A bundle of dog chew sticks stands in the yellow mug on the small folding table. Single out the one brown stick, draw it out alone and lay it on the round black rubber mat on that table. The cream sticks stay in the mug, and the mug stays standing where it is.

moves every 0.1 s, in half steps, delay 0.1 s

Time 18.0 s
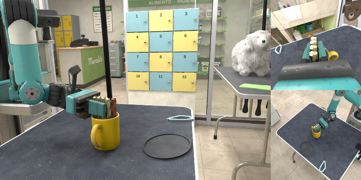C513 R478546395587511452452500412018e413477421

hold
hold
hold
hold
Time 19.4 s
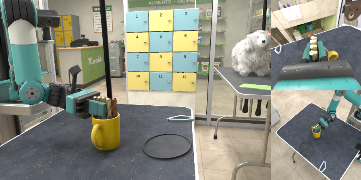C513 R478546395587511452452499412018e413477421

hold
hold
hold
hold
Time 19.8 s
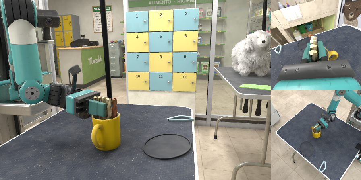C513 R478546396587511452452499412018e413477421

hold
hold
hold
hold
hold
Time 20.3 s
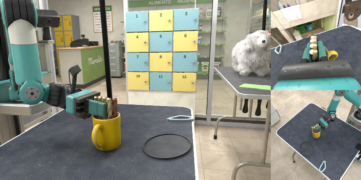C513 R478546395587511452452499412018e413477421

hold
hold
hold
hold
hold
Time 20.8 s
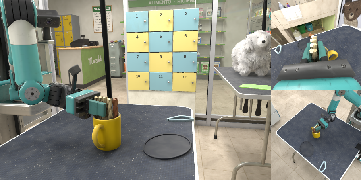C513 R478545395587511452452499412018e413477421

hold
hold
hold
hold
hold
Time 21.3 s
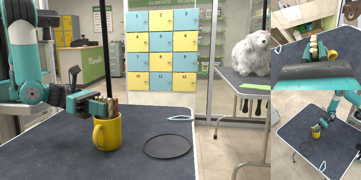C513 R478546395587511452452499412018e413477421

hold
hold
hold
hold
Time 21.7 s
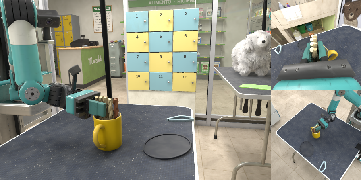C513 R478546395587511453452500412018e413477420

hold
hold
hold
hold
hold
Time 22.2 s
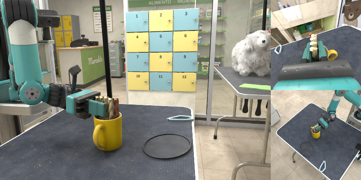C513 R478546395587511452452499412018e413477421

hold
hold
hold
hold
hold
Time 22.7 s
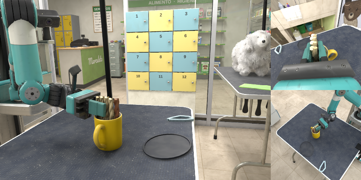C513 R478546395587511452452500412018e413477421

hold
hold
hold
hold
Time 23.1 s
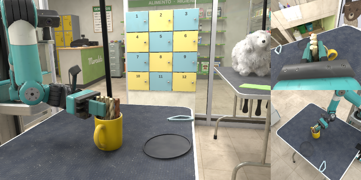C513 R478546395587511452452500412018e413477420

hold
hold
hold
hold
hold
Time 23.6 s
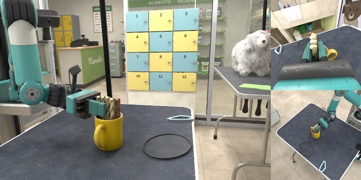C513 R478545395587511453452500412018e413477420

hold
hold
hold
hold
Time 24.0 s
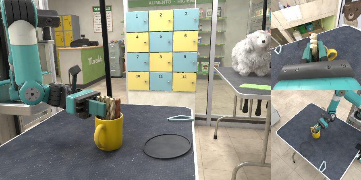C513 R478545395587511452452499412018e413477420

hold
hold
hold
hold
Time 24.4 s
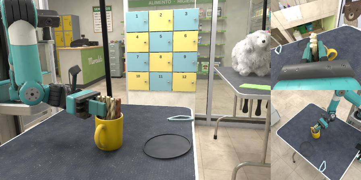C513 R478545395587511453452500412018e413477420

hold
hold
hold
hold
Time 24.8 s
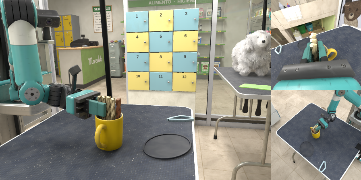C513 R478546395587511452452499412018e413477421

hold
hold
hold
R500500500
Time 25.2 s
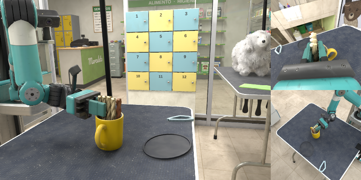C513 R478545395587511453452500412018e413477420

hold
hold
hold
hold
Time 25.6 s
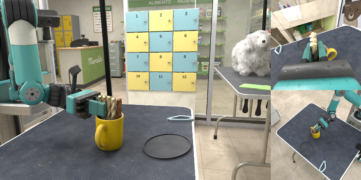C513 R478545395587511452452500412018e413477420

hold
hold
hold
hold
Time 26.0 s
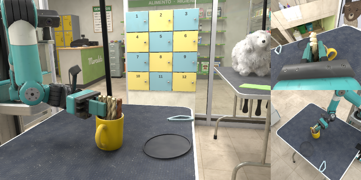C513 R478545395587510452452500412018e413477420

hold
hold
hold
hold
hold
